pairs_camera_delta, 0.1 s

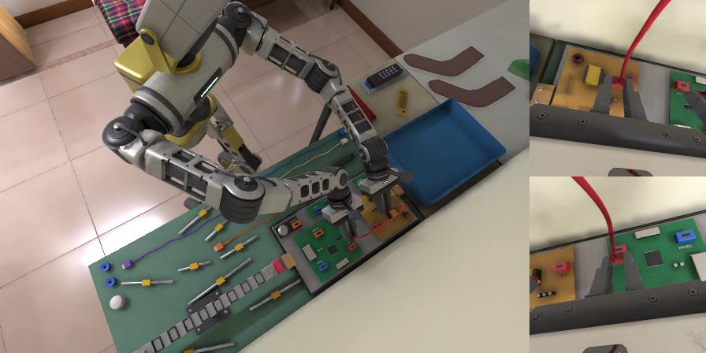R 262 178 775, 36 84 42, -86 47 -21, 18. L 380 98 797, 36 83 42, -86 47 -21, 18. Base. Camera 1631, 3 -36 -93

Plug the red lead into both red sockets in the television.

R: position x=+7 y=+13 z=-3 rotation rx=+0.2 ry=-0.1 rz=+0.1 grip=-17 | L: position x=+0 y=+0 z=+0 grip=-18 | base forward=+0 left=+0 turn_left=+0.0
